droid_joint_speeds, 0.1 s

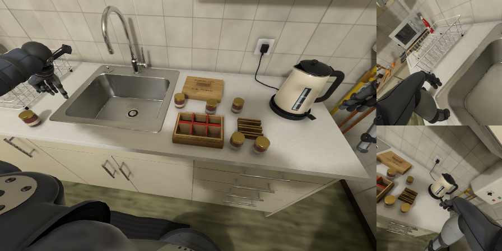R joints 98 61 -64 129 80 -99 65, 440 -220 292, 0 0 -100, 100 0 0, 96, tips 15 -12 123, 21 106 124, 4 106 125, -13 107 122, -28 104 102. L joints 58 86 -58 74 52 -80 78, 430 740 112, 0 -1 -100, -6 -100 1, 59, tips 15 -10 125, 24 -84 126, 6 -84 125, -9 -40 67, -22 -39 60. Torso joints 736. Camera 123 27 533, 61 23 -76, 35 -94 0

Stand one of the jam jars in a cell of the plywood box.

[0.00, 0.00, 0.00, 0.00, 0.00, 0.00, 0.00, 0.00, 0.000, 0.000, 0.000, 0.000, 0.000, 0.000, 0.000, 0.000, 0.000, 0.000, 0.000, 0.000, 0.000, 0.000, 0.000, -0.07, 0.08, 0.01, -0.41, 0.06, -0.07, 0.21, 0.38, 0.000, 0.000, 0.000, 0.000, 0.000, 0.000, 0.000, 0.000, 0.000, 0.000, 0.000, 0.000, 0.000, 0.000, 0.000, 0.000]
